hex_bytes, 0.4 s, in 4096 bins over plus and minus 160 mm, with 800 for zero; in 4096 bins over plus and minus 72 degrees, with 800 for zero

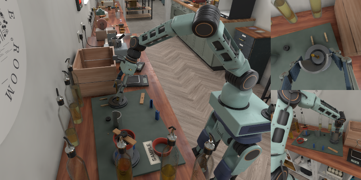R -121 583 886, -44 89 -12, -26 0 97, 85. Base. Camera 691, -2 56 83, 100 3 0

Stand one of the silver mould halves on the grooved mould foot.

7E380882680080080074F800800800
